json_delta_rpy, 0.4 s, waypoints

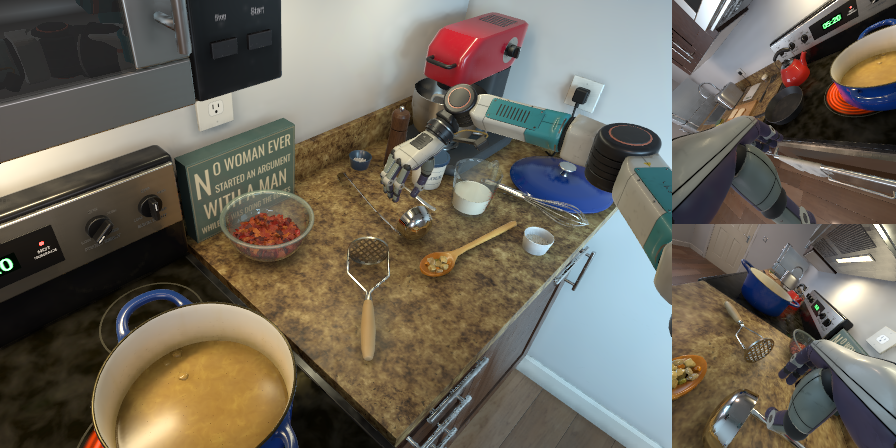R 345 -671 114, 14 11 -99, 84 52 17, 42, tips 15 19 122, 21 76 123, 4 77 123, -12 77 120, -27 79 107. L 499 147 235, 0 0 -100, -100 0 0, 93, tips 15 10 122, 21 -103 119, 4 -105 123, -13 -106 119, -28 -102 98. Camera 529 175 713, -4 -77 -63, -100 0 6

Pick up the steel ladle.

{"right": {"position": {"x": 35.6, "y": -58.6, "z": -23.1}, "rotation": {"roll": -19.5, "pitch": 12.1, "yaw": -3.0}, "thumb": {"thumb_x": -0.5, "thumb_y": -0.8, "thumb_z": -0.3}, "index": {"index_x": 0.0, "index_y": -0.5, "index_z": -0.3}, "ring": {"ring_x": 0.0, "ring_y": -0.2, "ring_z": 0.0}, "little": {"little_x": 0.1, "little_y": 0.0, "little_z": 0.0}}, "left": {"position": {"x": 0.1, "y": 0.0, "z": 0.0}}}
